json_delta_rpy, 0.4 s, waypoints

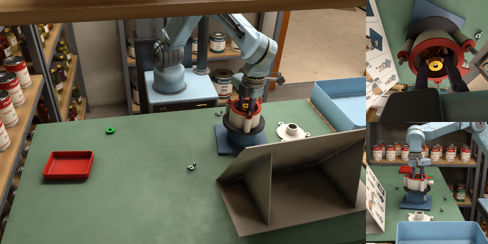R 612 177 144, 0 0 -100, -92 -38 0, 31. Base. Camera 1390 -173 721, -78 14 -61, 17 98 1

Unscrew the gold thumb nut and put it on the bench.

{"arm": {"position": {"x": -1.0, "y": -12.9, "z": 0.9}, "rotation": {"roll": 0.0, "pitch": -0.5, "yaw": -51.3}}, "base": {"forward": 0.0, "left": -0.1, "turn_left": 0.0}}
